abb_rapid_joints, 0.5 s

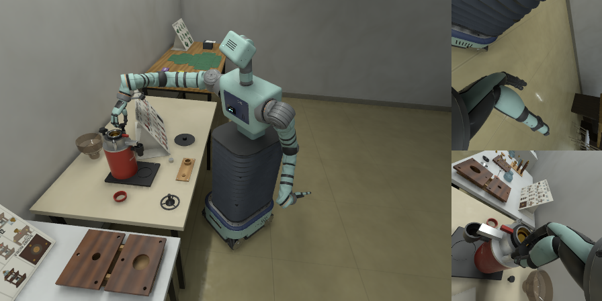R joints 74 65 -40 91 98 -86 44, 623 -253 995, 0 0 -100, 94 35 0, 21, tips 13 22 105, 17 56 106, 3 55 106. L joints -26 -2 23 84 29 -132 -25, -130 396 583, -89 44 7, 31 49 82, 81, tips 13 10 103, 18 -89 104, 3 -90 105. Torso joints 187. Base. Camera 882 800 1633, -52 -59 -62, -77 63 5
T_ROB_R: MoveAbsJ [73.8,65.0,-40.3,90.8,98.2,-86.0,43.9], vmax, fine, tool0;
T_ROB_R: g_MoveTo 21.2;
T_ROB_R: Set_thumb [12.5,22.0,105.4];
T_ROB_R: Set_index [17.4,56.2,105.7];
T_ROB_R: Set_middle [3.1,55.3,105.8];
T_ROB_L: MoveAbsJ [-26.3,-1.6,22.6,83.9,28.6,-132.1,-24.8], vmax, fine, tool0;
T_ROB_L: g_MoveTo 80.6;
T_ROB_L: Set_thumb [12.7,10.3,103.3];
T_ROB_L: Set_index [17.8,-89.0,104.3];
T_ROB_L: Set_middle [3.5,-89.5,105.2];
Set_torso [186.9];
Set_base [0.0,0.0,0.0];

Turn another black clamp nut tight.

T_ROB_R: MoveAbsJ [73.9,64.9,-40.5,90.8,97.8,-86.1,44.9], vmax, fine, tool0;
T_ROB_R: g_MoveTo 3.4;
T_ROB_R: Set_thumb [17.6,59.3,85.7];
T_ROB_R: Set_index [16.4,33.3,95.3];
T_ROB_R: Set_middle [4.2,44.7,100.3];
T_ROB_L: MoveAbsJ [-26.3,-1.6,22.7,83.9,28.5,-132.2,-24.7], vmax, fine, tool0;
